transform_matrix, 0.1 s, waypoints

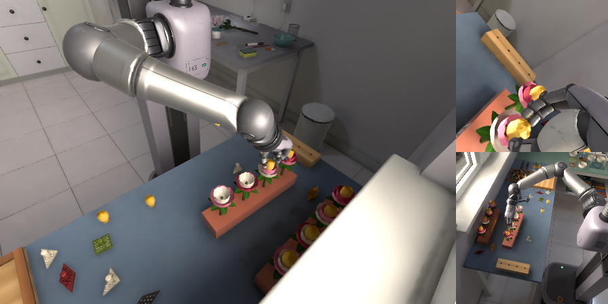R 523 -69 143, 2 1 -100, 8 100 1, 25, tips 13 21 105, 20 59 105, 6 58 106, -8 35 50. Base. Camera 723 -423 549, -51 50 -70, 66 75 6
matrix: -0.997 0.079 0.025 0.523 0.079 0.997 0.008 -0.069 -0.024 0.010 -1.000 0.143; gripper: 0.025; thumb: 0.013 0.021 0.105; index: 0.020 0.059 0.105; middle: 0.006 0.058 0.106; ring: -0.008 0.035 0.050
base: 0.000 0.000 0.000

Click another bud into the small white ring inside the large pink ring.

matrix: -0.997 0.078 0.026 0.522 0.078 0.997 0.008 -0.071 -0.025 0.010 -1.000 0.161; gripper: 0.036; thumb: 0.013 0.015 0.105; index: 0.020 0.063 0.105; middle: 0.006 0.064 0.106; ring: -0.008 0.034 0.054
base: 0.000 0.001 0.000
